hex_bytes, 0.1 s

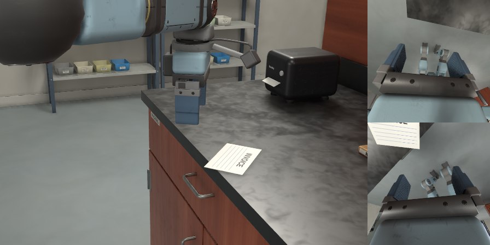R 16 259 766, 0 100 0, -15 0 -99, 94. L -80 122 1202, 0 100 0, 34 0 -94, 94. Camera 1287, 0 35 94, 100 -1 0

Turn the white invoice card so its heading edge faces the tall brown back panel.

88373990680D80A880000800801800800800800000
